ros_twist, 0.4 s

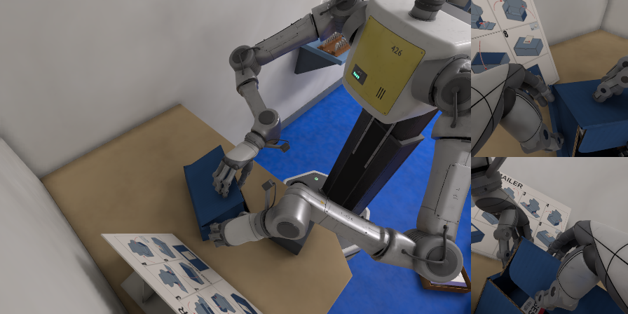R 626 114 129, 40 38 -83, 81 28 51, 56, tips 13 14 134, 25 86 135, 7 85 135, -12 81 131. L 666 196 93, -1 -54 -84, -99 -9 7, 54, tips 13 -15 134, 25 -85 135, 7 -85 135, -11 -86 131. Base. Camera 799 522 814, -26 -59 -77, -93 36 4

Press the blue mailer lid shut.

right_twist: {linear: {x: -0.011, y: -0.002, z: -0.022}, angular: {x: 0.03, y: -0.08, z: 0.00}}
right_gripper: {position: 0.040}
right_thumb: {thumb_x: 0.000, thumb_y: 0.000, thumb_z: 0.000}
right_index: {index_x: 0.000, index_y: 0.000, index_z: 0.000}
right_middle: {middle_x: 0.000, middle_y: 0.000, middle_z: 0.000}
right_ring: {ring_x: 0.000, ring_y: 0.000, ring_z: 0.000}
left_twist: {linear: {x: 0.000, y: 0.000, z: 0.000}, angular: {x: 0.00, y: 0.00, z: 0.00}}
left_gripper: {position: 0.054}
left_thumb: {thumb_x: 0.000, thumb_y: 0.000, thumb_z: 0.000}
left_index: {index_x: 0.000, index_y: 0.000, index_z: 0.000}
left_middle: {middle_x: 0.000, middle_y: 0.000, middle_z: 0.000}
left_ring: {ring_x: 0.000, ring_y: 0.000, ring_z: 0.000}
cmd_vel: {linear: {x: 0.000, y: 0.000}, angular: {z: 0.000}}
